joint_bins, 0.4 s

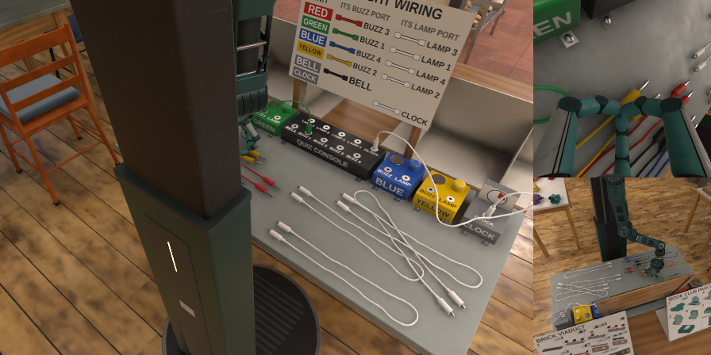R joints -64 2 69 -37 -67 -141, 264 163 8, -1 -51 -86, -87 -41 26, 2, tips 0 -10 136, 6 4 132, -9 5 136. Torso joints 808. Base. Camera -417 -411 781, 57 43 -70, 60 -80 1

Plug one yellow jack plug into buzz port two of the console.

128 123 149 132 115 118 0 128 131 127 125 126 126 131 126 125 128 128 128 128
